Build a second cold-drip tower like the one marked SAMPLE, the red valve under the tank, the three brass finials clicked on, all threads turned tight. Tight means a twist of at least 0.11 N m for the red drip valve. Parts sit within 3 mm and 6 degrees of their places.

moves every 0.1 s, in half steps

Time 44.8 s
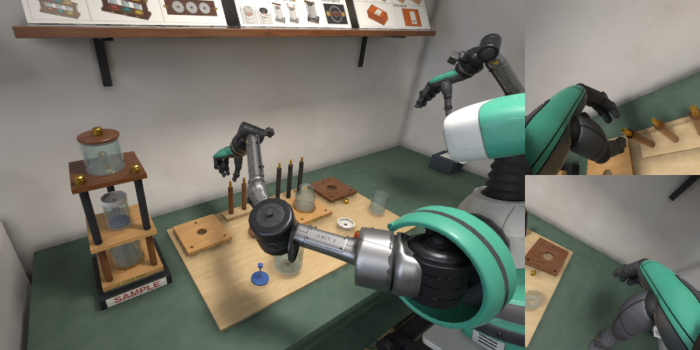C528 R644560494500600500463500593096t515488623i521606624m504606625r487607622l472604602e711572458 L475618477494600506572508431029t515475624i524431625m506431625r490460566l479461560e509595377

L502516501
L501534503
L502548501
L500552500
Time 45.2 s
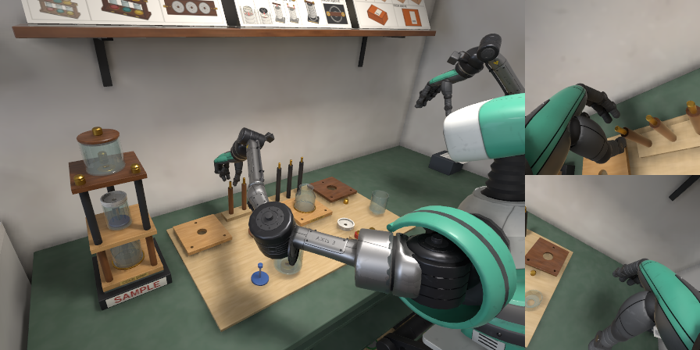C528 R644560494500600500463500593096t515488623i521606624m504606625r487607622l472604602e711572458 L475623478495600506572508431029t515475624i524431625m506431625r490460566l479461560e509598376

L500552500
L500544500
L500526500
hold
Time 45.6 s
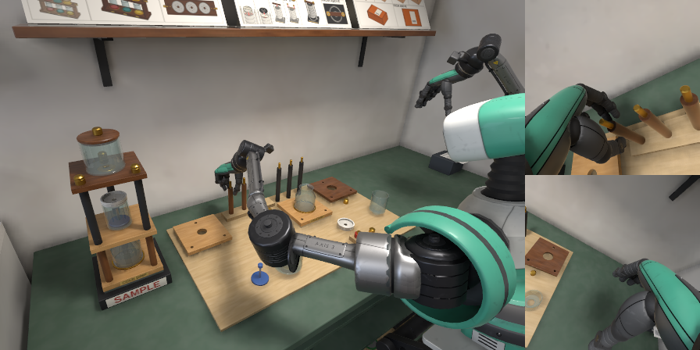C528 R644560494500600500463500593096t515488623i521606624m504606625r487607622l472604602e711572458 L475632478495600506572508431029t515475624i524431625m506431625r490460566l479461560e510602375

hold
L501500498t500498500i500502500m500502500
Lt500495500i500504500m500504500
hold
